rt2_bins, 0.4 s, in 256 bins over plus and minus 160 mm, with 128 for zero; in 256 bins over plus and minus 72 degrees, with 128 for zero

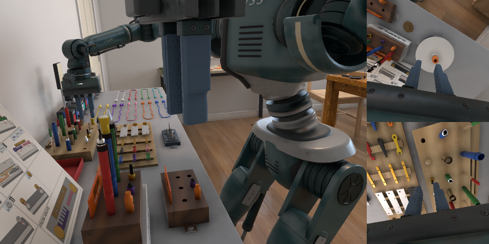R 487 -339 117, -1 0 -100, 99 -13 -1, 23. L 381 356 292, 1 -1 -100, -9 100 -1, 27. Base. Camera 461 588 354, -30 -90 -30, -94 33 -5

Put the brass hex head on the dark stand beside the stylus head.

0 131 122 108 128 128 128 202 128 128 128 128 128 128 191 128 128 128
